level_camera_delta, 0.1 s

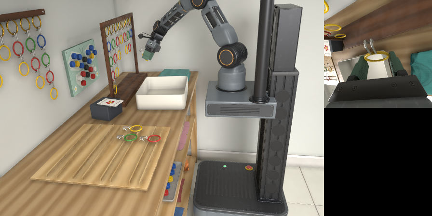R -115 380 1632, -49 86 -11, 24 25 94, 54. Base. Camera 580, -3 40 91, 100 7 0

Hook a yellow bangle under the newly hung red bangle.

R488497555512499507495 B500500500
